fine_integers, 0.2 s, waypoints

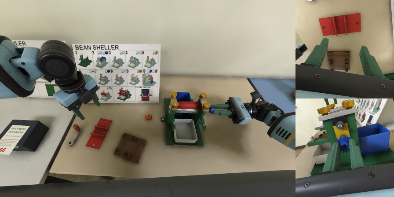R 462 -310 903, 10 99 -1, 99 -10 0, 19. L 440 200 972, 0 1 -100, 81 -59 -1, 61. Base. Head -3 50. Camera 172 -4 1347, 64 -3 -77, -5 -100 0
46184,-30962,90287,-12959,-11670,-12788,1854,43997,20007,97155,-27943,-14152,-11,6138,0,0,0,-487,8802

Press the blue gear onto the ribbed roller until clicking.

46146,-30260,90324,-12904,-11640,-12792,0,43975,19994,97176,-27950,-14147,-16,6138,-12,-57,-8,-493,8800
